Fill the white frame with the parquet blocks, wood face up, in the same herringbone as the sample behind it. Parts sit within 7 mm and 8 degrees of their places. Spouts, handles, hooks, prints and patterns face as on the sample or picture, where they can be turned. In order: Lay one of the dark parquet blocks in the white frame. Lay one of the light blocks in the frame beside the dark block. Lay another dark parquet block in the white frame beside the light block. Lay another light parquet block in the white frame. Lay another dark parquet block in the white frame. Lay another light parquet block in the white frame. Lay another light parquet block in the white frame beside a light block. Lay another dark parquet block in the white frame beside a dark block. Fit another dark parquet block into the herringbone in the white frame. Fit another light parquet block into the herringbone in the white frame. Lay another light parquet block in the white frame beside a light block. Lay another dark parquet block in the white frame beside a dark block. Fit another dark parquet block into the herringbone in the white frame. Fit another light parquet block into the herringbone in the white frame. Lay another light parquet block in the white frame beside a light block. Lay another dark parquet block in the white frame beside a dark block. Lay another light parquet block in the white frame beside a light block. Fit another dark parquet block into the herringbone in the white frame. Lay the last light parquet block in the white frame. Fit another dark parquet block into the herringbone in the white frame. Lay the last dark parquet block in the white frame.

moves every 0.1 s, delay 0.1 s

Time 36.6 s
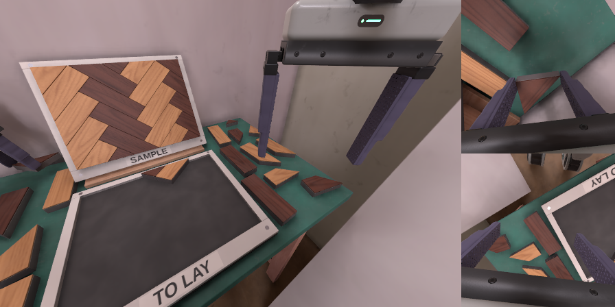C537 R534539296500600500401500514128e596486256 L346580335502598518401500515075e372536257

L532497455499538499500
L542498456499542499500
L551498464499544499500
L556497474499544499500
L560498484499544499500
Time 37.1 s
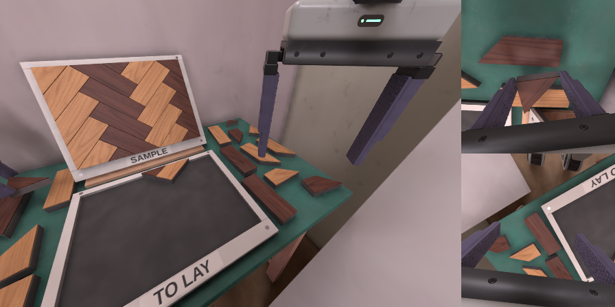C537 R534539296500600500401500514128e597486257 L366577314512599512436498577075e367541237

L562498492499544499500
L562498500499544499500
L562499506499543499500
L562500511499543499500
L560500515499543499500e515488546
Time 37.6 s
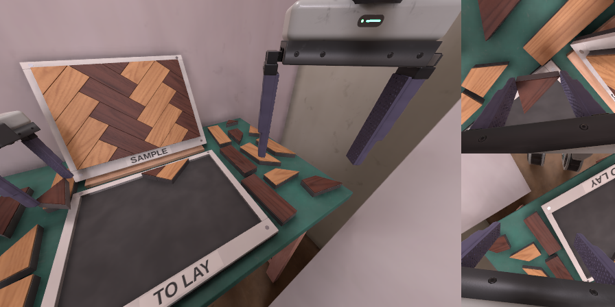C537 R534539296500600500401500514128e597486257 L399576310516599498515500599075e368539245

L558500517500543499500e519487548
L556499520500543499500e525487550
L555501521500543499500
L555502523500542499500
L554503525501542499500e542484545
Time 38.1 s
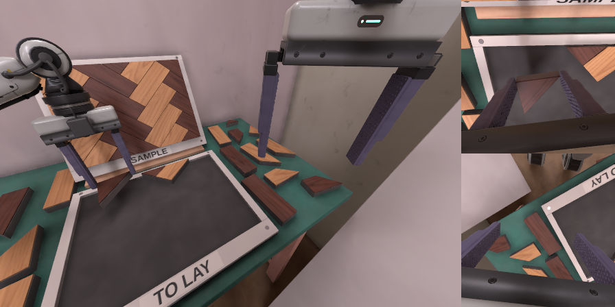C537 R534540296500600500401500514128e597486256 L431576320509598485584501554075e381533274

L553503527501543499500e547476539
L553502528501543499500e553474535
L552503530501542500500e557484532
L551504531501542500500e560493528
L550505532501543499500e562492521
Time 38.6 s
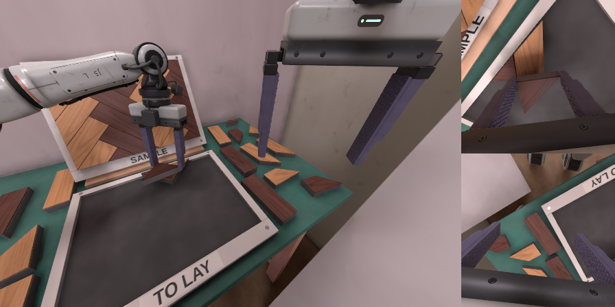C537 R534540296500600500401500514128e596486257 L461578335495598482597500475075e409523296

L548504531501541499500e562494515
L544503529501537499500
L532503523501527499500
L519502515502517500500
L508500508502508500500
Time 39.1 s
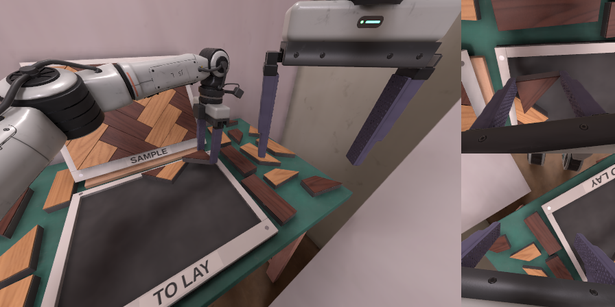C537 R534540296500600500401500514128e596486256 L485581350485598489557499418075e442522304

hold
L499500501500500499500
hold
hold
L501503502
